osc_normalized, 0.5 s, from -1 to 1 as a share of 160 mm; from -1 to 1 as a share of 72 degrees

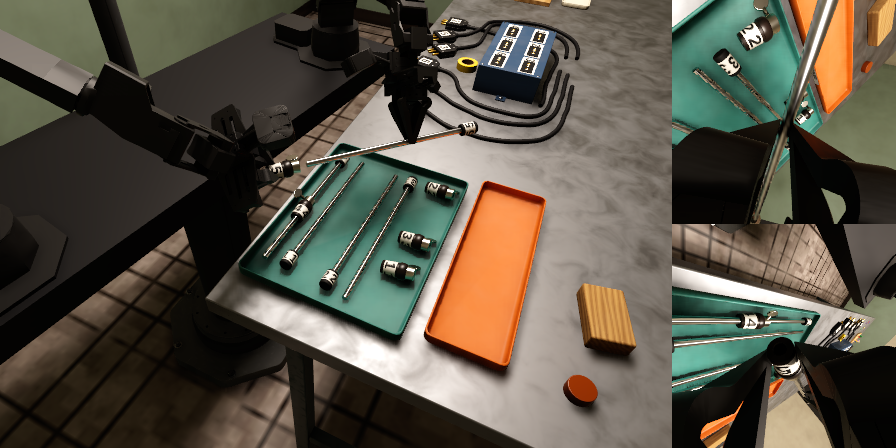R 355 -126 126, 5 73 -68, -70 51 50, 22. L 494 69 140, 39 -47 -79, 62 -50 60, 9. Camera 754 -538 587, -39 58 -72, 82 57 2

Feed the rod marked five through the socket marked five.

[0.029, 0.034, 0.010, 0.000, 0.001, -0.001, 0.63, 0.001, -0.001, 0.002, -0.001, -0.002, 0.000, 1.00]
